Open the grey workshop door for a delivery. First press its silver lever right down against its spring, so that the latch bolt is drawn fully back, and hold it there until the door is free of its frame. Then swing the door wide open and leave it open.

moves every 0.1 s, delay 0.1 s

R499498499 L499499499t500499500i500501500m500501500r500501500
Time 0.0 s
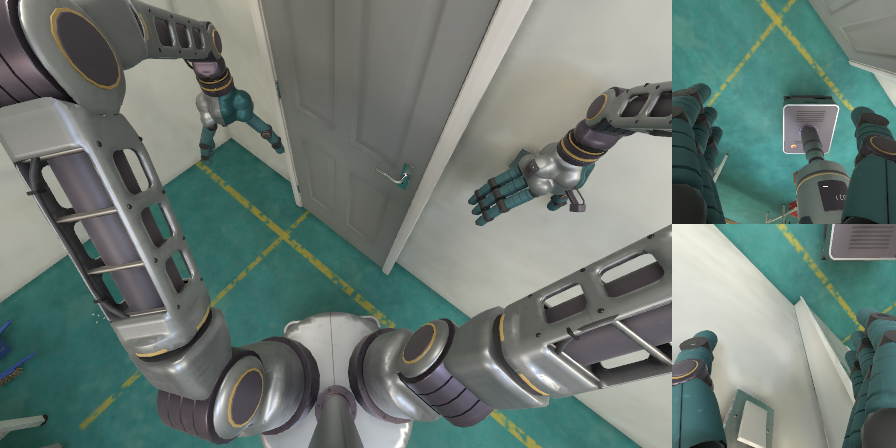C562 R637680361500600500400500493202t500381732i537616735m500616735r463616735e603529275 L422679415500600499600500507202t500620732i537383734m500383734r463383734e427541316

L500499498500501500500t500494500i500506500m500506500r500506500
L501500497501502499500t500488500i500512500m500512500r500512500
L504501496502506498500t500489500i500512500m500512500r500512500
L507502495504509497500t500491500i500511500m500511500r500511500
L511504494505513496500t500493500i500511500m500511500r500511500
L514507492507515496500t500494500i500511500m500511500r500511500
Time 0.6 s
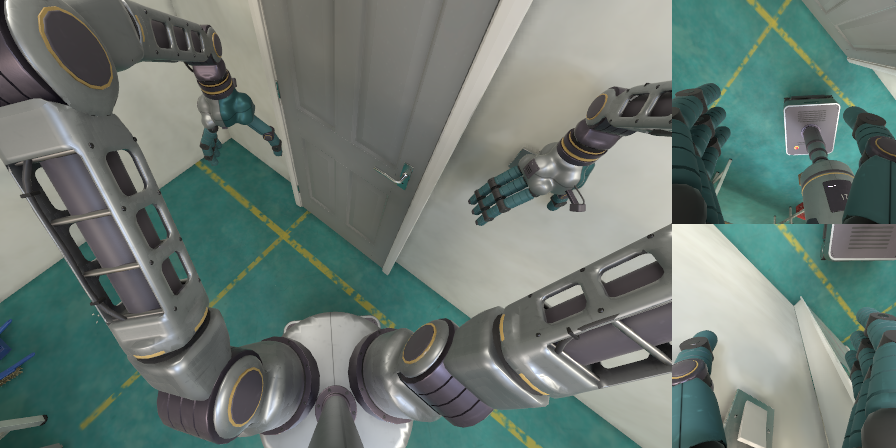C562 R637680361500600500400500493202t500381732i537616735m500616735r463616735e603529275 L424680414502600502600498500180t500606732i537398735m500398735r463398735e425540314

L518509492508517495500t500494500i500511500m500511500r500511500
L522510491509517495500t500493500i500511500m500511500r500511500
L525512489509517495500t500492500i500511500m500511500r500511500
L529514488510516495500t500491499i500511500m500511500r500511500
L532515487510516495500t500491499i500512500m500512500r500512500
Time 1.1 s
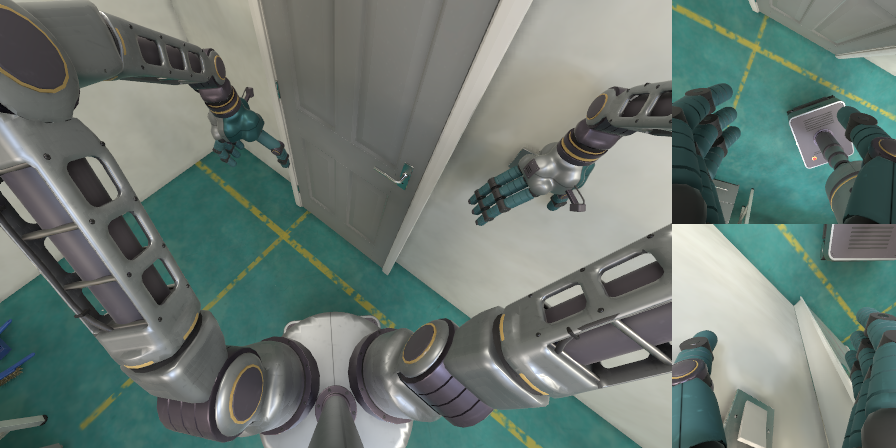C562 R637680361500600500400500493202t500381732i537616735m500616735r463616735e603529276 L435685411511599513595494470152t500596733i537416735m500416735r463416735e419537308

L535516488511516495500t500490499i500512500m500512500r500512500
L535516488511516495500t500490500i500512500m500512500r500512500
L535517488512515495500t500489500i500512500m500512500r500512500
L535516489513515496500t500489500i500512500m500512500r500512500
L536517490513514496500t500488500i500505500m500505500r500505500
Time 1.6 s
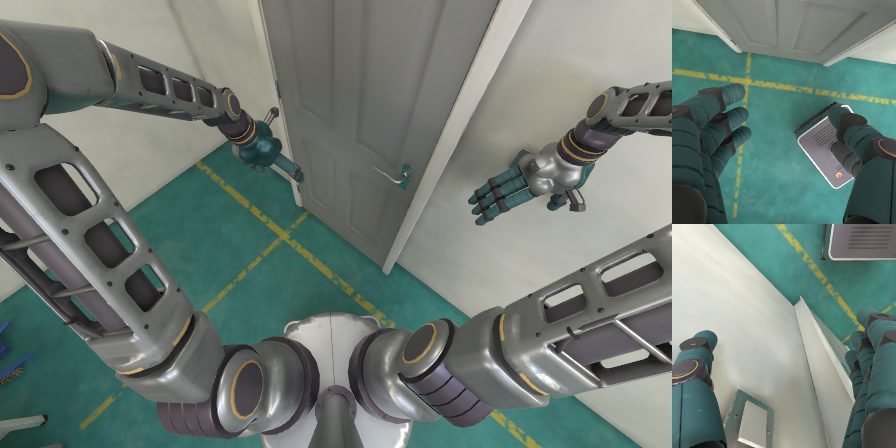C562 R637680361500600500400500493202t500381732i537616735m500616735r463616735e603529276 L452694407523594527582497443120t500582732i537434735m500434735r463434735e413537304

L536517491514514496500t500489500i500504500m500504500r500504500
L536517492514514496500t500489500
L536517492515514496500t500489500
L537516493515513497500t500494499i500505499m500505499r500505499
L537516494515512497500t500499500i500501500m500501500r500501500
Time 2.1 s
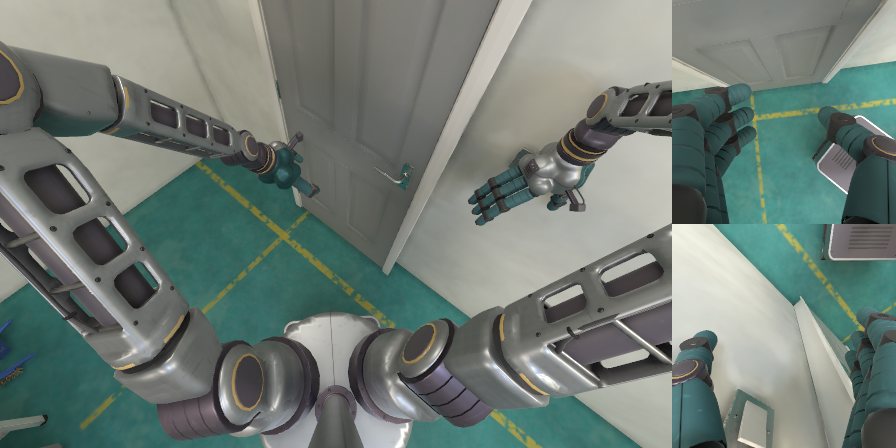C562 R637680361500600500400500493202t500381732i537616735m500616735r463616735e603529276 L471703404534584542565510425096t500566732i537441735m500441735r463441735e406543308

L539516495516512497500t500498500i500501500m500501500r500501500
L538517496516512498500t500497500i500498500m500498500r500498500
L538517497517512498500i500499500m500499500r500499500e500535536
L538516499517511499500t500498500e506536538
L539516499517510499500e511540540
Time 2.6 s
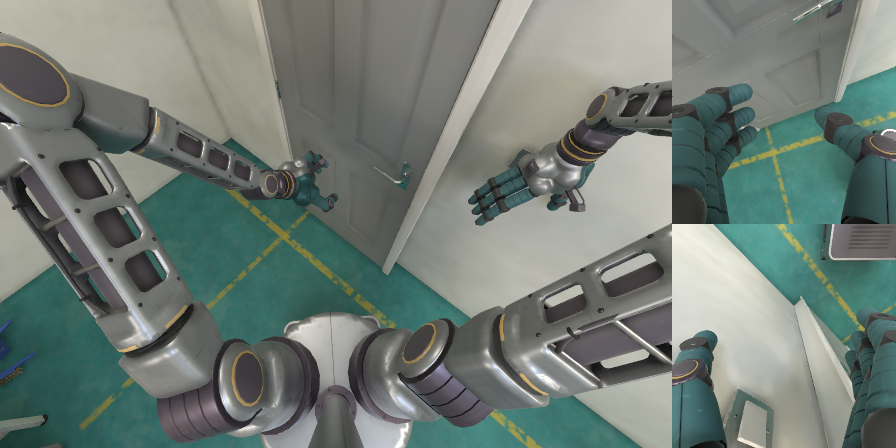C562 R637680361500600500400500493202t500381732i537616735m500616735r463616735e603529276 L491711403546570555548532419091t500561732i537442734m500442734r463442734e404556322

L539515502518509500500e516542541
L538515504518509500500e520543540
L538514506518509501500e523544538
L537513508518508502500
L536512509518507503500
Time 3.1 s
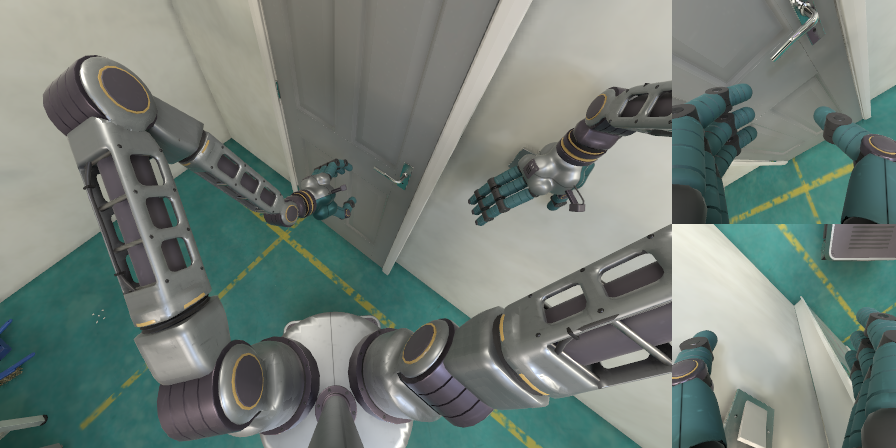C562 R637680361500600500400500493202t500381732i537616735m500616735r463616735e603529276 L511719406555552565534557425090t500561732i537442734m500442734r463442734e412575340

L534511510519507503500
L532510511519506503500
L529508513519505504500
L527507514519505505500
L525505513519505505500
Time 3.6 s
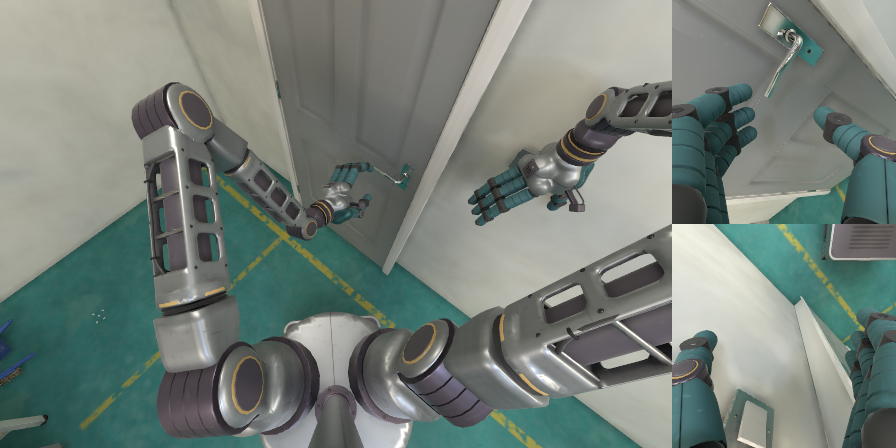C562 R637680361500600500400500493202t500381732i537616735m500616735r463616735e602529275 L528724412561534571521580444090t500561732i537442734m500442734r463442734e426594354

L522505513518504505500
L519504513518503506500
L517503513518502507500
L516502511517501507500
L513502511515501506500
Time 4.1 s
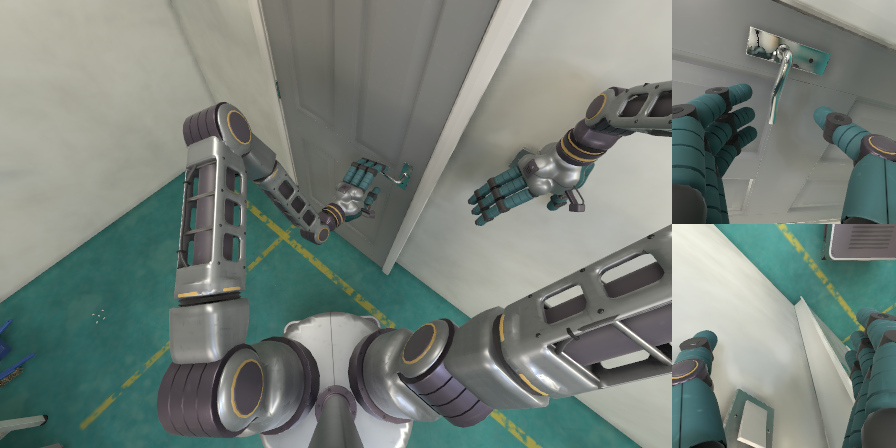C562 R637680361500600500400500493202t500381732i537616735m500616735r463616735e602529275 L539726420565517574508596472090t500561732i537442734m500442734r463442734e439609360

L511501510513501505500
L508500509510500504500
L508499507508500504500
L506498506505499503500
L505499505503499502500
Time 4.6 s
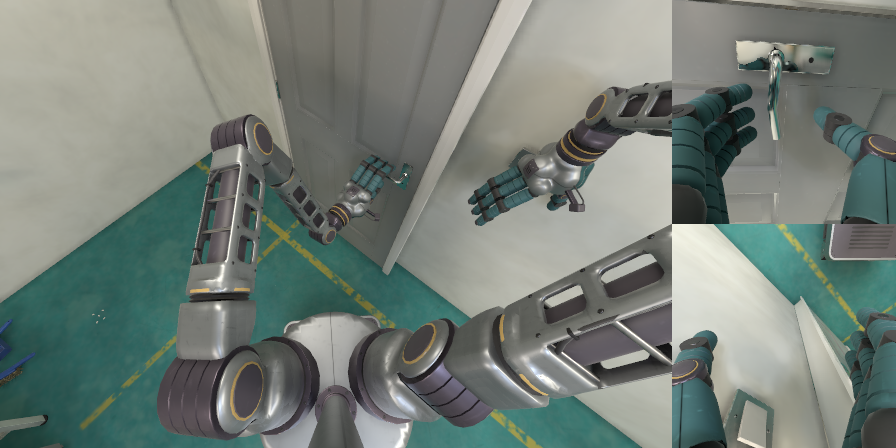C562 R636680361500600500400500493202t500381732i537616735m500616735r463616735e602529275 L545727425565506575498600493090t500561732i537442734m500442734r463442734e448617362

L503498503
L501498502501500500500
hold
hold
hold
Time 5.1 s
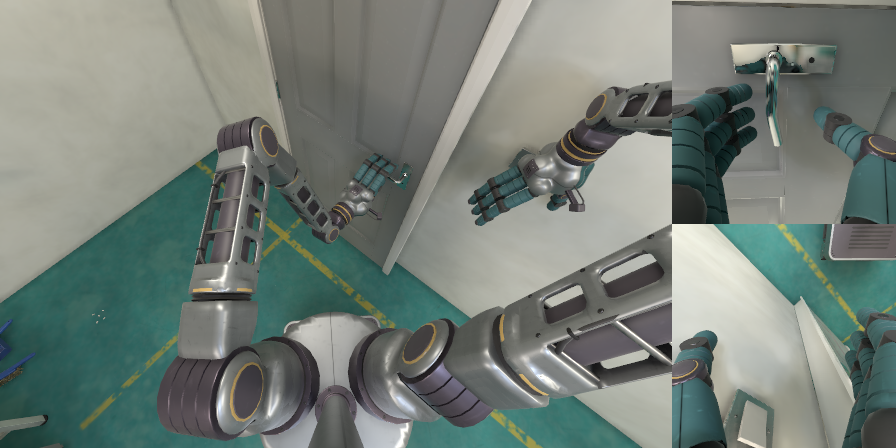C562 R636680361500600500400500493202t500381732i537616735m500616735r463616735e602529275 L547727428565505576497600497090t500561732i537442734m500442734r463442734e450619362

hold
hold
L499497498
L499496498
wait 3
L499501499499500499500
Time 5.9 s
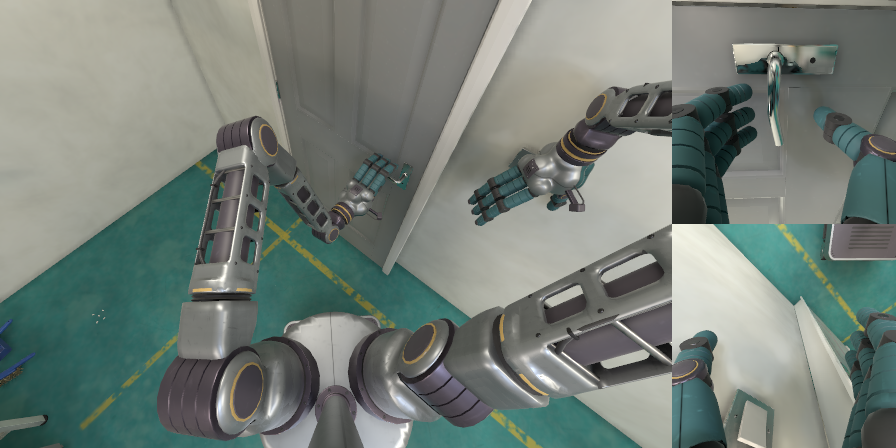C562 R636680361500600500400500493202t500381732i537616735m500616735r463616735e602529275 L547726427565505576497600496090t500561732i537442734m500442734r463442734e450618362

L500505499498500498500
L502512499496500496500
L504519498495500494500
L505524497494500493500e504529502
Re502502503 L506526496493500492500e503532502
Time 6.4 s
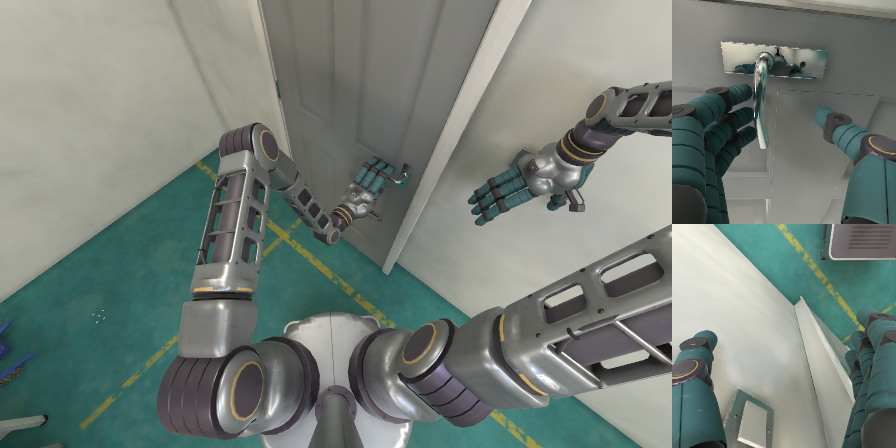C562 R636680361500600500400500493202t500381732i537616735m500616735r463616735e602529275 L548733427565505576503599490090t500561732i537442734m500442734r463442734e450623363

L509526493491500490500
L509525491489500488500
L510520488488500486500
L510513487487500485500
L511509487487500485500m500502500
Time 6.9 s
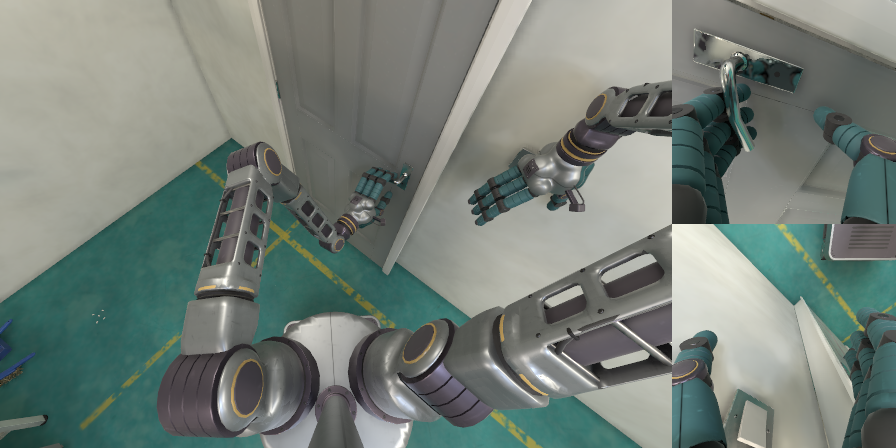C562 R636680361500600500400500493202t500381732i537616735m500616735r463616735e602529275 L553744424566504575524594474092t500561732i537440734m500441735r463442735e449639363

L512507487487501485500i500503500
L512505487487501485500i500504500m500503500
L511504487488501486500i500505500
L510503488490501488500i500506500m500504500
L509502489492501490500
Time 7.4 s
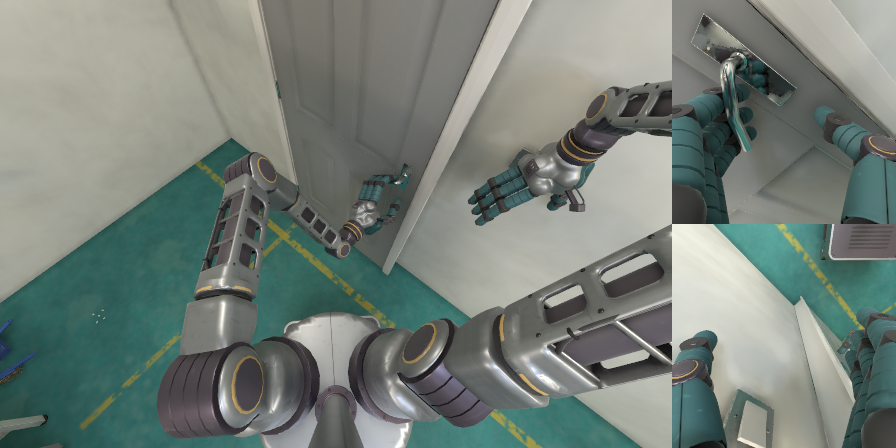C562 R637680361500600500400500493202t500381732i537616735m500616735r463616735e602529275 L559747419566504575546576455094t500561732i537439734m500439735r463440735e444648362

L507503490494501493500i500506500m500507500
L505504490496501495500i500506500m500509500r500507500
L503505490i500507500m500511500r500510500
L500505488499501499500m500512500r500512500
L496506484499502499500m500514499r500514499
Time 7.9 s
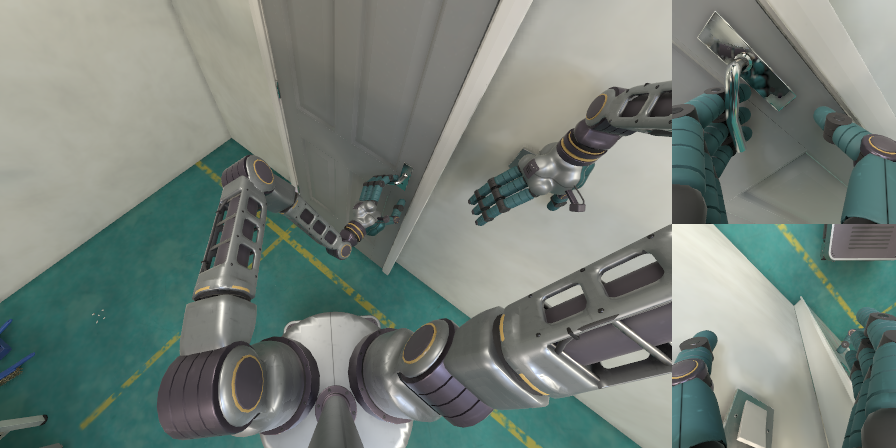C562 R637680361500600500400500493202t500381732i537616735m500616735r463616735e603529276 L561746418567504574552569449096t500561732i537441735m500436735r463434735e442650362

L491505480499503499500m500515499r500515499
L486505475499504499500i500507500m500516499r500517499
R498498498 L483506472499504498500m500516499r500518498
R495498497 L478506468500505498500m500516499r500518498
R491498495 L474506464500506498500m500517499r500519498
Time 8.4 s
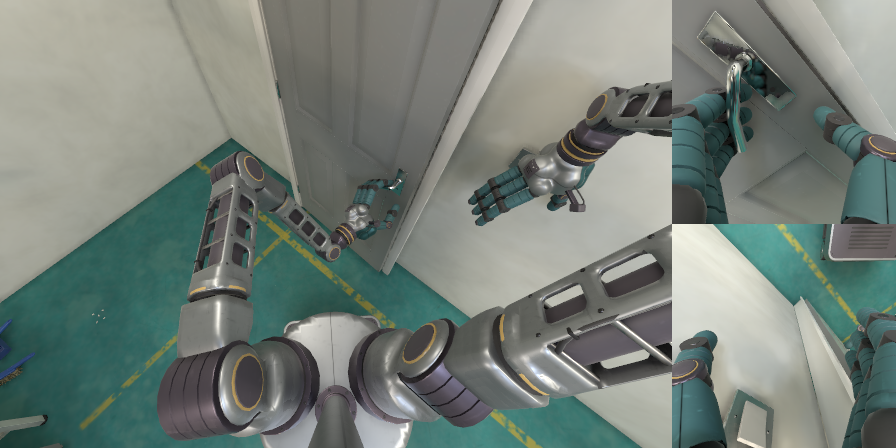C562 R637680361500600500400500493202t500381732i537616735m500616735r463616735e603529275 L554746411572505569548569446094t500560732i537442735m500438734r463436735e437647361

R484498492500499501500 L468506460499507498500r500519498e480501497
R476499489500499502500 L464506458499508498500i500505499m500517499r500520498e478501496
R465501488500499503500 L460507458500508499500
R456503490499498503500 L458506461502508500500m500518499r500521498
R448505494499498504500 L456506465505508502500r500521498
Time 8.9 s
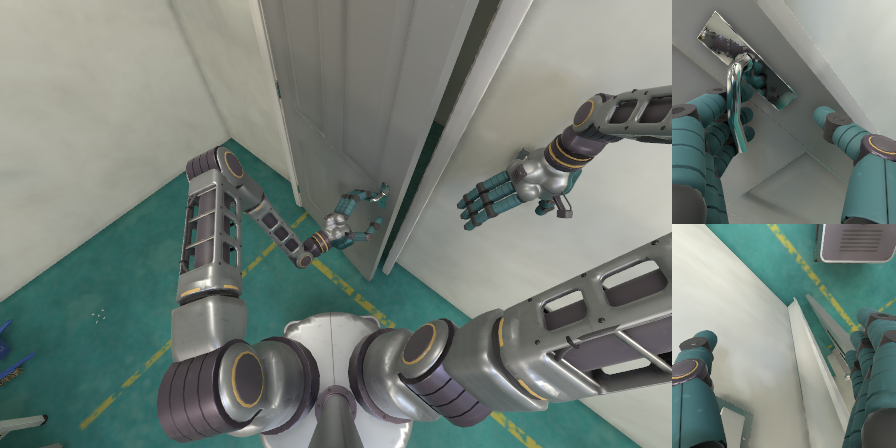C562 R625681357497600500400497492202t500381732i537616735m500616735r463616735e600527272 L534746396581505559539570440092t500560732i537443734m500440734r463439734e425640360

R444507498499498505500 L454505469508508504500i500504500m500518499r500521498
R443509502499498506500 L452504474511508506500i500503500e482496495
R443509505499497506500 L451502478514508507500
R443509510499497507500 L451500483516507508500i500503500r500510498
R443510513499497507500 L449498486516507507500m500510499r500503499
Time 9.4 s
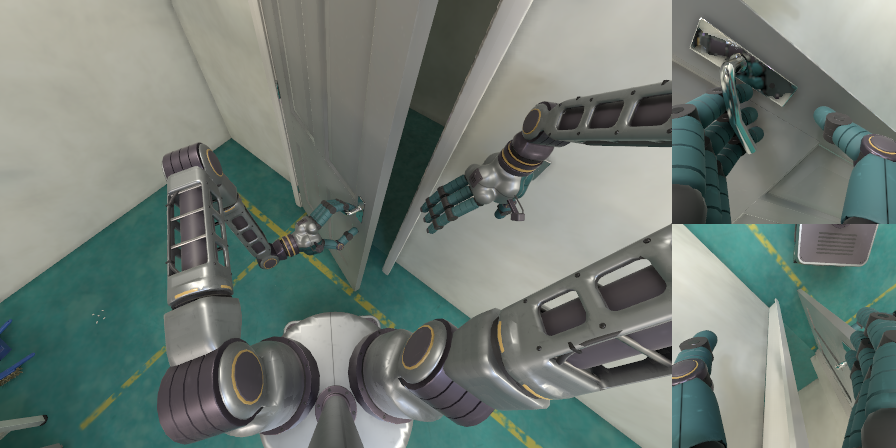C562 R597686358491600498401491488202t500381732i537616735m500616735r463616735e598526274 L510747385589505546522583448084t500561732i537443734m500448734r463456733e414634357

R444510516499497507500 L449495489516507507500i500502500m500507499r500497500
R444509518500497506500 L448493491517508506500m500502500r500488502
R445508520500497506500 L448492493517508506500m500499500r500486502e483495493
R446508521500498507500 L448492494517508506500m500497500e484496493
R447508523500498507500 L451492496517507505500i500501500m500496500r500494500e484499493
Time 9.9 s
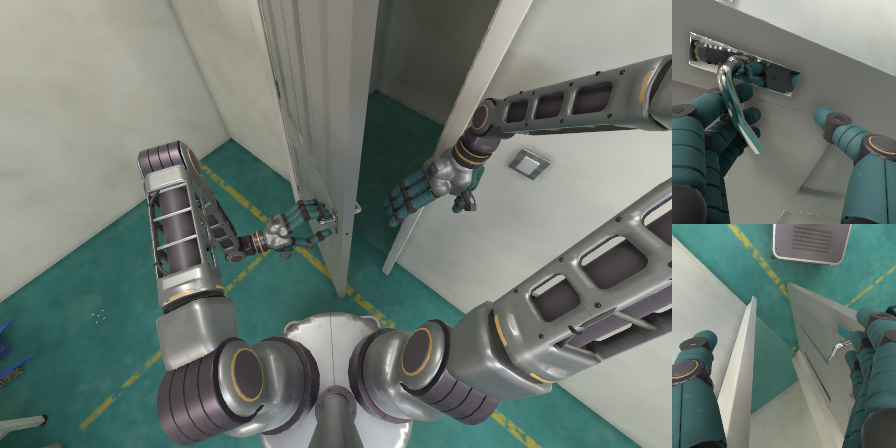C562 R570691367483598495403482484202t500381732i537616735m500616735r463616735e599530287 L485744381593506535505595470081t500561732i537443734m500451734r463446734e405628354

R448506525501498507500 L455491497516507504500m500496500
R451505525501497506500 L460491498514506503500m500496500
R457503524501497506500 L466493498512505502500i500502501m500496501
R464501520501498506500 L473494498510504501500m500497501
R473500517501499505500 L479495499508504501500m500497500
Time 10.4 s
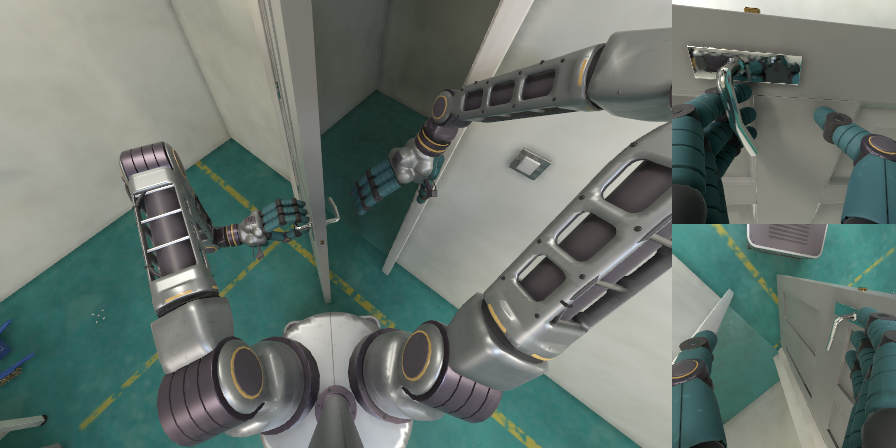C562 R545694379475596493406474480202t500381732i537616735m500616735r463616735e598537304 L465741380597506525496600493088t500561732i537441735m500444735r463442734e398626350

R482500511502499504500 L486496499m500498500
R489499507 L492498499502501500500m500499500
L497499498501500500500
R499498501 L499499499i500504499
hold
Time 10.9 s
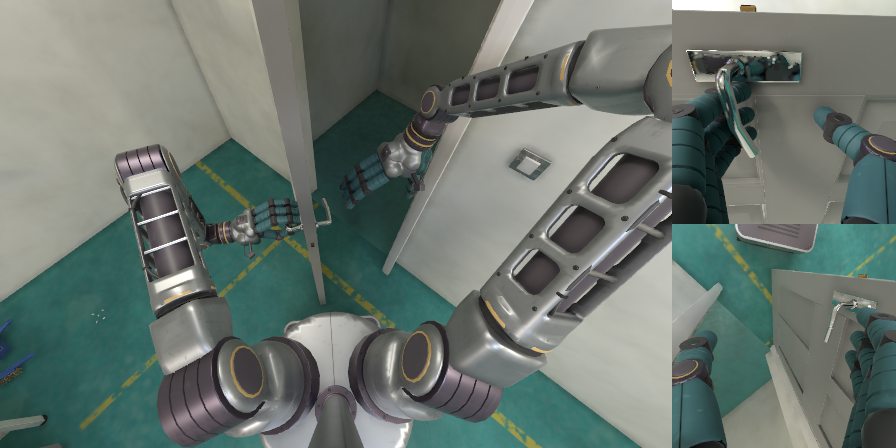C562 R538695383471595493407470478202t500381732i537616735m500616735r463616735e598541309 L460740380597505522495600498090t500561732i537441735m500442735r463442734e395626349

hold
R501499499500500501500 Li500504500
hold
hold
Li500505500
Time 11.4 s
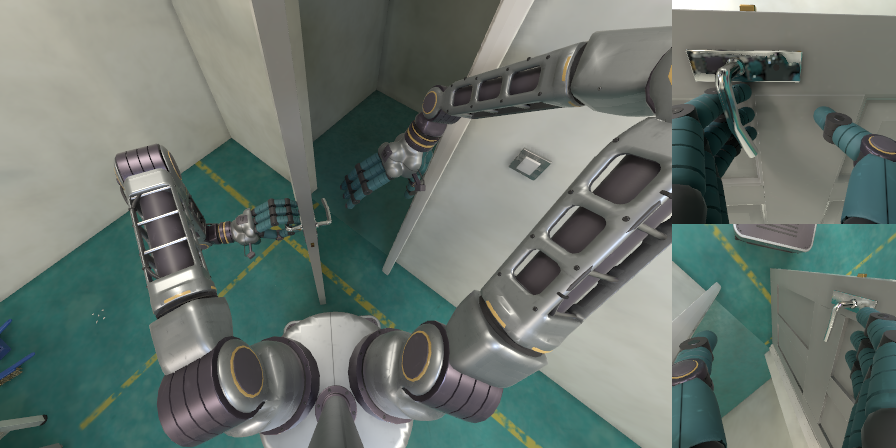C562 R538695383470595493407469478202t500381732i537616735m500616735r463616735e598541309 L460740380597506522495600498090t500561732i537441735m500442735r463442734e395626349

hold
R500498499
R500497498
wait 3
R496499499 L500495499501500500500t500503500i500502500m500497500r500497500
R491500498500501500500 L499489499502500500500t500509500i500495500m500492500r500491500
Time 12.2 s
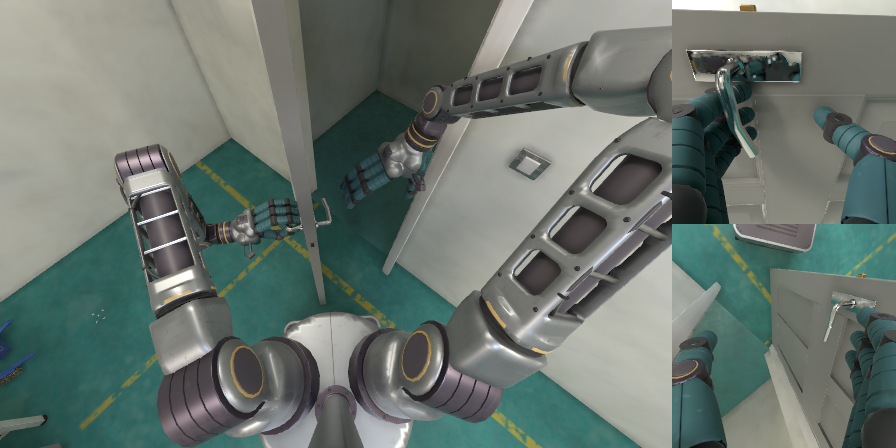C562 R538694383470595493407469478202t500381732i537616735m500616735r463616735e598541309 L460740380597506522495600498090t500561732i537442735m500442735r463442734e395626349

R483499496 L496478498t500514500i500487500m500486500r500486500
R478499494 L491470497t500517500i500479500m500483500r500483500
R474498492 L476471490500500500500t500518500i500479500m500482500r500483500
R473498492 L461480484500500500500t500519500i500481500m500482500r500483500e486487490
R474498493 L450492477499499501500t500517500i500483500m500483500r500483500
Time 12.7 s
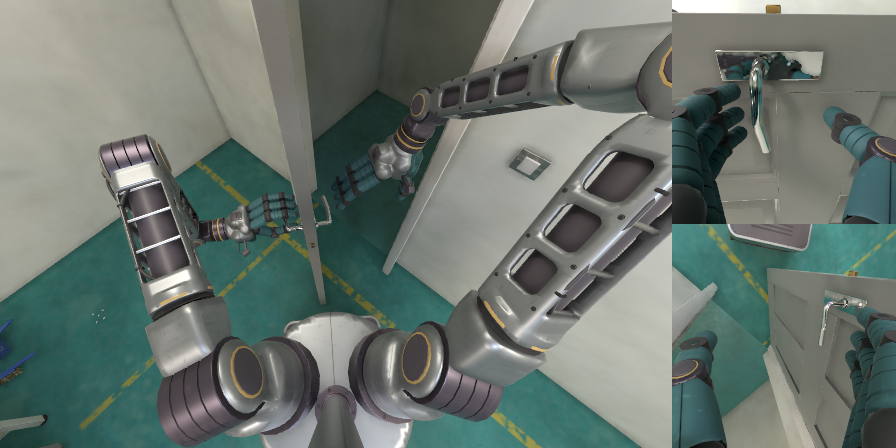C562 R529695381470595493407469479202t500381732i537616735m500616735r463616735e595540311 L456730379597506523494600499127t500578732i537422735m500423735r463423734e393616346

R476498494 L449502473499498502500t500513500i500483500m500483500r500482500
R479499494 L450507469499496503500t500519500i500483500m500483500r500484500
R482499494 L452509467498495504500t500519500i500483499m500486500r500487500
R485498494500500501500 L453509464498495505500t500521500i500485500m500490501r500485501
R488498493500501501500 L455508462498495506500t500510501i500490500m500490500r500487500e479501484
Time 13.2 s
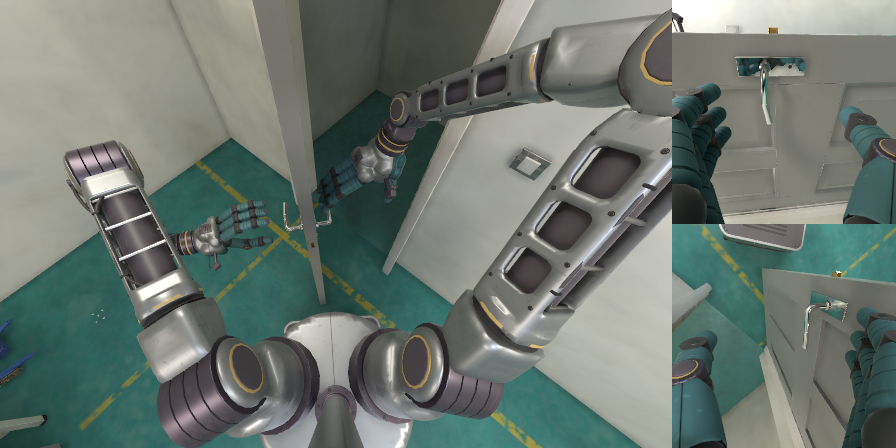C562 R518695379471595493407470479202t500381732i537616735m500616735r463616735e591539313 L431731365595512529489599496182t500605732i537394735m500395735r463396735e381614338

R485498491500502501500 L458508460497495506500i500495500m500492499
R481498489500503501500 L460508458497495506500t500504499
R476498487500505500500 L461508456497495506500t500504499
R470499485500505500500 L462507455497495506500
R464499484500506500500i500503499m500502499r500502499 L465507453497496505500m500499500
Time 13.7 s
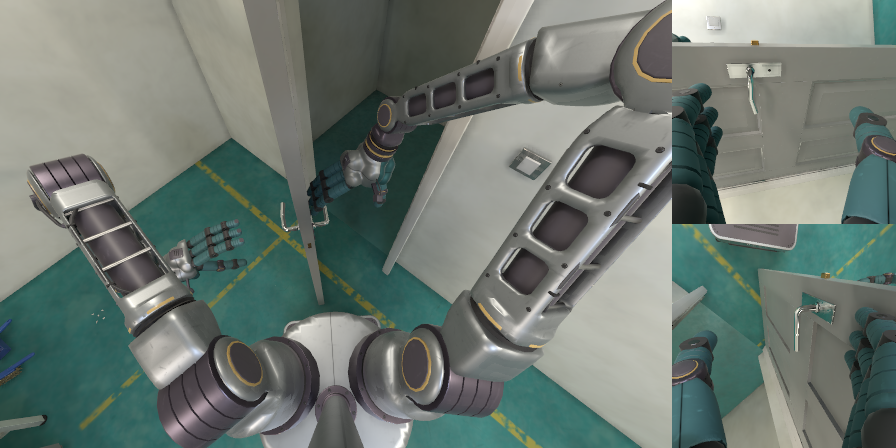C562 R509694375470595494406469484202t500381732i537615735m500615735r463615735e587538313 L409736346590523538479597491202t500618732i537384735m500384735r463383735e369613329

R460499483500506500500i500503499m500502499 L467506451497496505500e482504482
R455498482500507500500i500503499 L470506450497495506500
R451498481500508501500i500503499 L473505449497495506500
R448498482501508501500i500503499 L478504451497495506500
R446498483501508501500 L483504456497496505500
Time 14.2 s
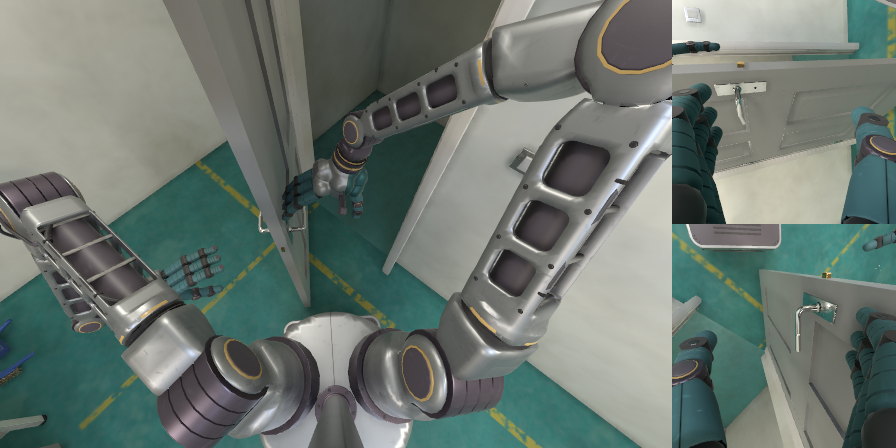C562 R488695367470595498405470496202t500381732i537616735m500616734r463617734e575535314 L393740322583533545471594484202t500620732i537384735m500383734r463383735e360613317

R445498485500508500500 L488503464497496505500
R445498487500508500500i500503498 L492502471498497504500e494500492
R444498489500508501500i500502499 L495500480498498503500
R445498490501508501500 L497500488
R445498493501508501500i500501500 L500499495499501501500
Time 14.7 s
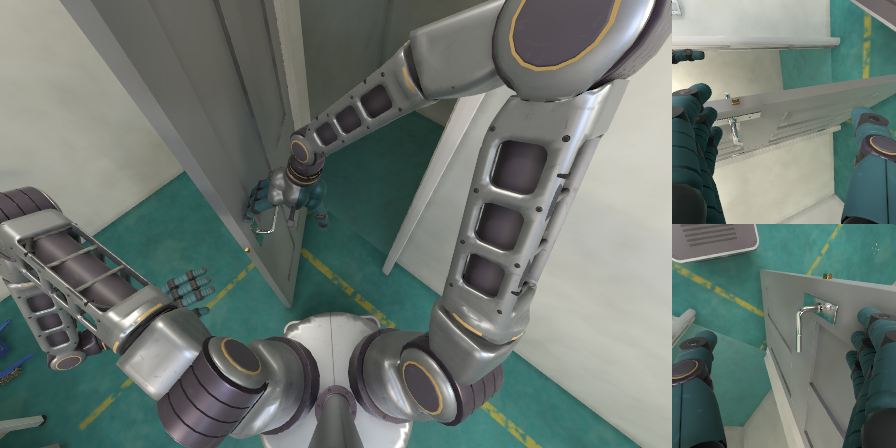C562 R460695361470595503405470511202t500381732i537617734m500617734r463617734e553533316 L386742305576541550465591478202t500620732i537384735m500383734r463383735e354613310

R444498494501508501500 L501499498
R443498497501508501500i500501500
R444498498502509501500i500501500
R444497500502509501500
R444497501502508501500i500500499
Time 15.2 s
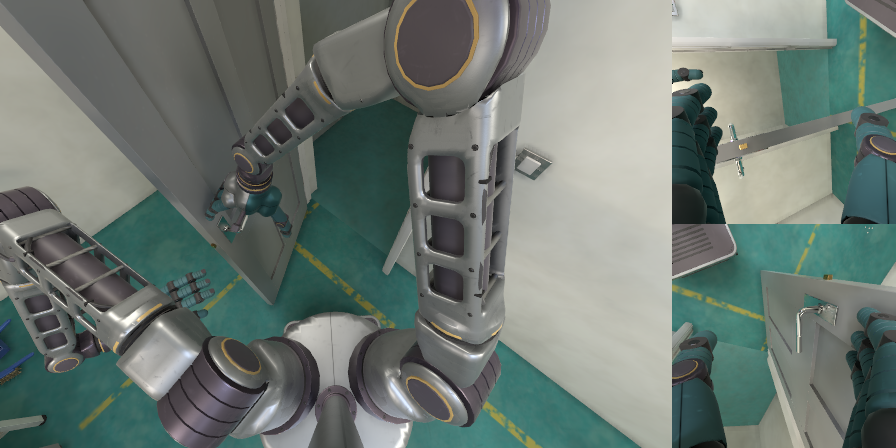C562 R431695359471596507408471526202t500381732i537617735m500617734r463617734e527534314 L386742304576542550464591478202t500620732i537384735m500383734r463383735e355612310

R444498504502508501500
R444499506502508502500i500501499 L501498499
R444498508502509502500i500501500
R444497509501509502500
R445497511502508502500
